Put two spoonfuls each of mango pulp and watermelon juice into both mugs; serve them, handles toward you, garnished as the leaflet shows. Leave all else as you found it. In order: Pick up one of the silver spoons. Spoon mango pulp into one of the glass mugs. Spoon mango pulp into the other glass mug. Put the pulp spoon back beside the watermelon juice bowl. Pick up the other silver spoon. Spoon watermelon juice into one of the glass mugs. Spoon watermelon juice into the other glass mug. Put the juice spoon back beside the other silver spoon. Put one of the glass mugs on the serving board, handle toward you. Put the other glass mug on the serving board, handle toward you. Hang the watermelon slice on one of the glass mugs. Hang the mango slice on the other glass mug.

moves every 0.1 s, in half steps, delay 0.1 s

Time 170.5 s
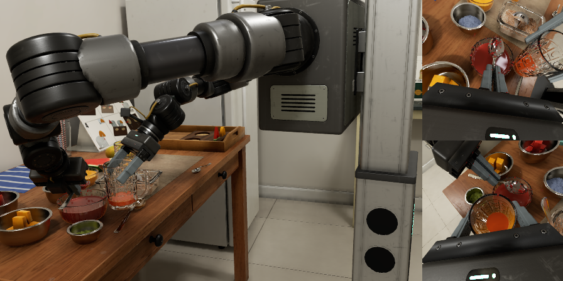C513 R434574484438564456442500582081e500525575 L412580476500573568600500501006e447504381

L500520502457500500500
L499528504471500499500
L501528504484500500500
L503526505492500500500
L501522506496500501500
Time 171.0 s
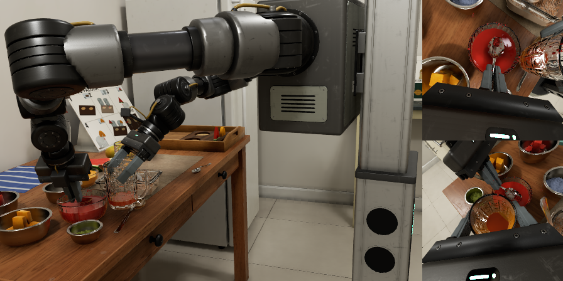C513 R434574484438564456442500582081e500525575 L412585477500590544600500501006e439500395

L501520506
L501512504498500501500
hold
L502498500500500500500
L502494500508500500500
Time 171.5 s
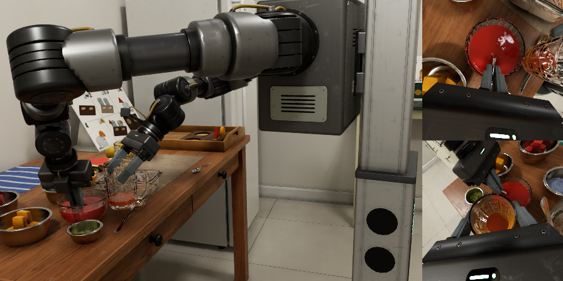C513 R434574484438564456442500582081e500525575 L412589478499591541600500501006e438501398

L502482499548500499500
L502458492584500499500
L499428485570500500500
L498408491530500503500
L500408502502500500500
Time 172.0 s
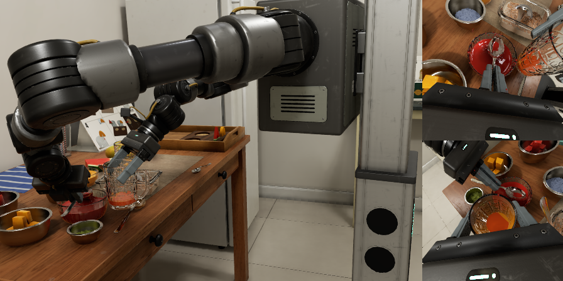C513 R434574484438564456442500582081e500525575 L412583476500569572600499501006e448507381

L503424503494500501500
L501440496494500501500e504464493
L501458488496500499500
L500478490
hold
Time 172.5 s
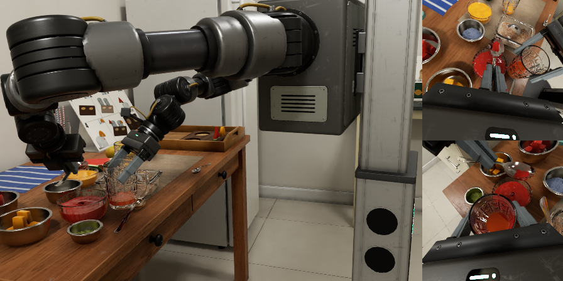C513 R434574484438564456442500582081e500525575 L412565476499570571600500501006e450499377

hold
hold
hold
L500500500
L501500504
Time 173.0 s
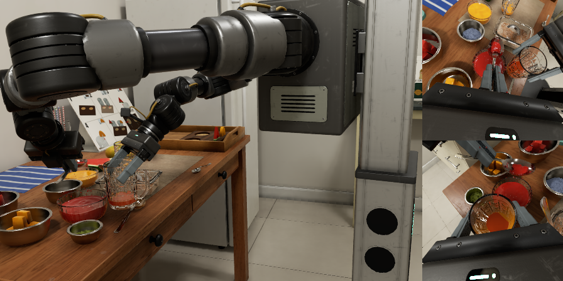C513 R434574484438564456442500582081e500525575 L412564475500570571600500501006e450499377

L501498504
hold
hold
hold
hold
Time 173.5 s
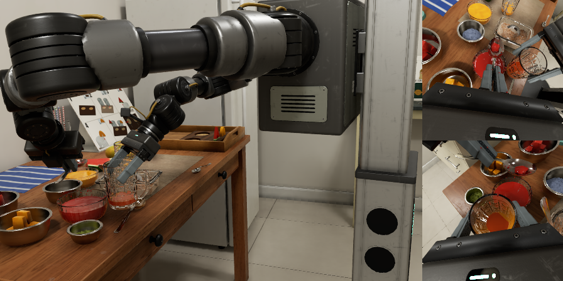C513 R434574484438564456442500582081e500525575 L412564476500570571600500501006e450499377

hold
hold
hold
hold
hold
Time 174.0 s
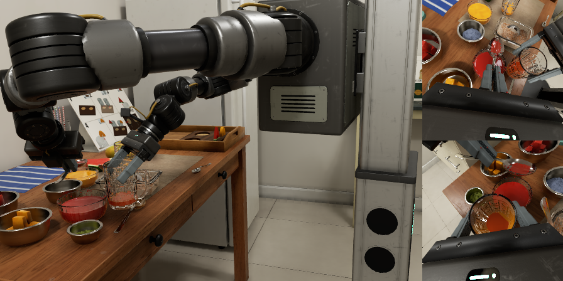C513 R434574484438564456442500582081e500525575 L412564476500570571600500501006e450499377

hold
hold
hold
hold
hold
